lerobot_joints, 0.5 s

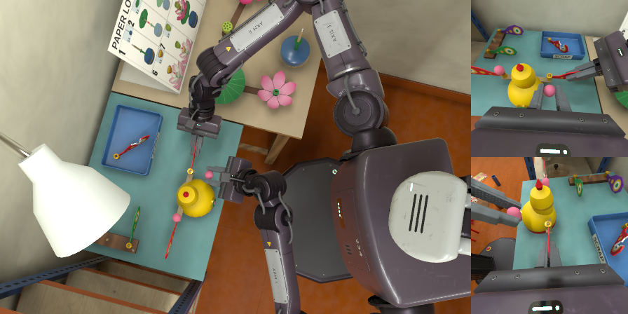R joints 64 86 -88 110 -35 20 -131, 446 -270 83, 29 63 -72, 91 -41 0, 2. L joints 42 5 -84 105 2 -82 -116, 415 -191 122, 67 -31 -67, -42 -91 0, 23. Torso joints 725. Base. Camera 365 -63 1320, -2 -14 -99, -99 17 0
{"right_j1.pos": 64.1, "right_j2.pos": 86.3, "right_j3.pos": -88.5, "right_j4.pos": 110.3, "right_j5.pos": -34.9, "right_j6.pos": 20.4, "right_j7.pos": -130.6, "right_grip.pos": 2, "left_j1.pos": 42.2, "left_j2.pos": 5.1, "left_j3.pos": -84.0, "left_j4.pos": 105.5, "left_j5.pos": 2.5, "left_j6.pos": -81.8, "left_j7.pos": -116.0, "left_grip.pos": 21, "t1.pos": 724.8, "forward.pos": 0.0, "left.pos": 0.0, "turn_left.pos": 0.0}

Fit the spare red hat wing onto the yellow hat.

{"right_j1.pos": 63.0, "right_j2.pos": 85.5, "right_j3.pos": -89.1, "right_j4.pos": 109.3, "right_j5.pos": -33.6, "right_j6.pos": 20.1, "right_j7.pos": -131.3, "right_grip.pos": 0, "left_j1.pos": 42.2, "left_j2.pos": 5.1, "left_j3.pos": -84.1, "left_j4.pos": 105.5, "left_j5.pos": 2.5, "left_j6.pos": -81.8, "left_j7.pos": -116.0, "left_grip.pos": 17, "t1.pos": 724.8, "forward.pos": 0.1, "left.pos": 0.2, "turn_left.pos": 0.0}
